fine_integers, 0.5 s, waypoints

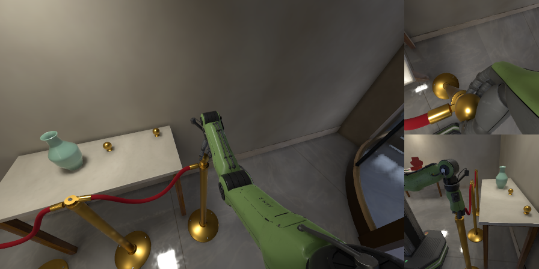R 605 -175 945, -34 46 -82, 45 -69 -57, 44, tips 14 17 124, 24 75 125, 6 76 126, -11 43 56. Base. Camera 131 -25 1547, 71 -21 -67, -28 -96 0
60504,-17534,94484,-24407,-7409,2722,4391,1365,1686,12427,2439,7519,12520,583,7634,12576,-1068,4282,5553,0,0,0

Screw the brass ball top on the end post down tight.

60101,-17607,94526,-24344,7229,-2679,2888,1786,3275,12163,2239,6718,12420,607,6644,12251,-1019,4245,5585,-4,0,7
